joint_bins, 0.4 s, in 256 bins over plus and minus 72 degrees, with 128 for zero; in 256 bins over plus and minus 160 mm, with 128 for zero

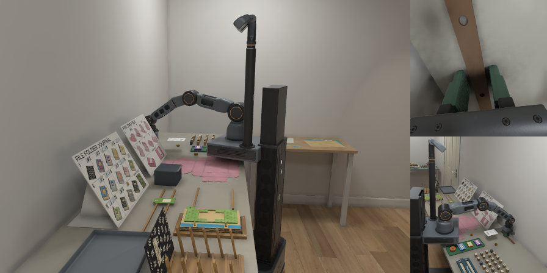R joints -7 70 55 0 55 76, 657 77 12, 0 0 -100, -93 -37 0, 32. Torso joints 576. Base. Camera -602 1844 581, 42 -88 -22, -90 -43 1

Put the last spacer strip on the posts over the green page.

128 128 128 128 128 128 36 128 128 128 128
